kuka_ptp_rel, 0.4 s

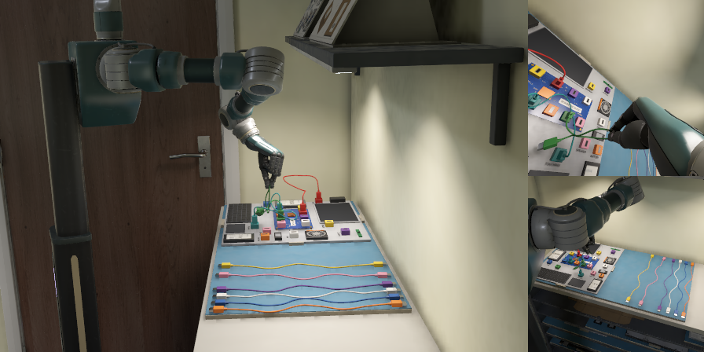R joints 90 34 -119 121 52 -99 122, 443 -145 159, -14 -22 -97, 82 -57 1, 0, tips 15 41 126, 17 51 125, 6 45 63, -10 43 56, -22 42 51. Torso joints 855. Camera -209 -1780 593, 35 91 -23, 93 -37 -3

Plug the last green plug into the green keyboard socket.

PTP_REL {A1 3.89, A2 11.37, A3 -5.25, A4 3.98, A5 -4.90, A6 5.03, A7 -5.25}
SET_torso({t1 -1.1})
